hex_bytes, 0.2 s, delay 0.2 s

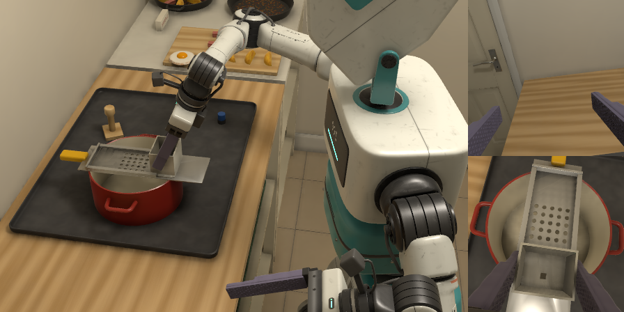R -168 904 1143, -42 91 8, 17 0 99, 71. L -7 745 541, -94 33 9, 11 2 99, 128. Base. Camera 1054, 0 62 78, 100 0 0

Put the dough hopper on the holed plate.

94C80B89A800800800855800800800800800800000800800800
